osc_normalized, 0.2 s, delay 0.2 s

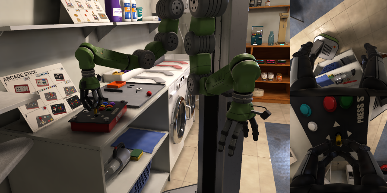R 540 -39 108, 0 0 -100, -80 61 0, 9, tips 18 -12 147, 18 13 146, -18 5 145, -18 -6 146. L 86 440 75, 0 0 -100, 92 39 0, 126, tips 18 74 147, 18 -74 147, -18 -74 147, -18 74 147. Base. Camera 568 1068 477, -24 -93 -29, -96 27 -5

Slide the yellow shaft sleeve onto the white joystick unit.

[0.002, 0.000, -0.053, 0.000, 0.000, 0.000, 1.00, 0.000, 0.000, 0.000, 0.000, 0.000, 0.000, 0.000, 0.000, 0.000, 0.000, 0.000, 0.000, -0.002, -0.002, 0.001, 0.000, 0.000, 0.000, -1.00, 0.000, 0.000, 0.000, 0.000, 0.000, 0.000, 0.000, 0.000, 0.000, 0.000, 0.000, 0.000, 0.000, 0.000, 0.000]
